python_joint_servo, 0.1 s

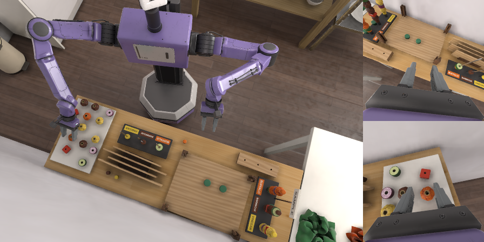R joints 154 49 1 114 -112 -33 -87, 571 -415 76, 64 -16 -75, -24 -97 0, 51. L joints 152 85 53 135 52 92 23, 473 301 249, 67 0 -74, 0 -100 0, 39. Torso joints 698. Base. Camera 701 207 1303, -23 -3 -97, -12 99 0
right.servo_j([2.689, 0.858, 0.014, 1.985, -1.950, -0.580, -1.511])
right.gripper.move(0.051)
left.servo_j([2.657, 1.483, 0.931, 2.350, 0.908, 1.603, 0.403])
left.gripper.move(0.039)
torso.move(0.698)
base.move(0.000, 0.000, 0.000)

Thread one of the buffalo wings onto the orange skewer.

right.servo_j([2.674, 0.873, 0.012, 1.970, -1.978, -0.574, -1.507])
left.servo_j([2.658, 1.484, 0.931, 2.350, 0.908, 1.605, 0.401])
